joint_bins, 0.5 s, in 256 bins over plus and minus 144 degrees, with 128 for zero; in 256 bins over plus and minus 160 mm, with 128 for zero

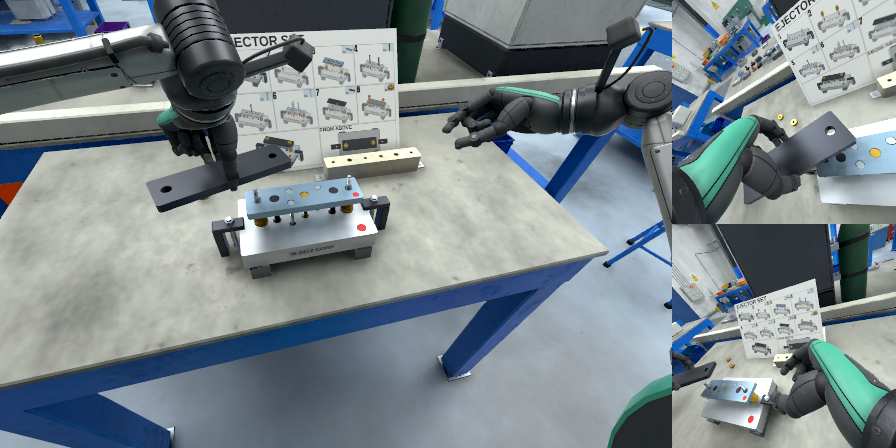R joints 19 47 19 100 92 -75 27, 519 -330 223, 6 84 -54, 100 -8 0, 16, tips 15 25 124, 15 68 125, 6 44 74, -10 40 66, -22 39 60. L joints 103 25 -88 101 58 -97 92, 540 35 195, -1 1 -100, -94 -35 0, 52, tips 16 -14 124, 23 -81 126, 7 -81 125, -11 -42 56, -22 -42 51. Torso joints 228. Base. Head -15 39. Camera 146 -22 478, 65 -20 -73, -26 -97 4

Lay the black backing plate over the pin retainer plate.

128 128 128 128 128 128 128 41 128 128 128 128 128 128 128 128 128 128 128 128 128 128 128 125 117 128 119 125 137 117 98 128 128 128 128 128 128 128 128 128 128 128 128 128 128 128 127 128 128 128 128 128
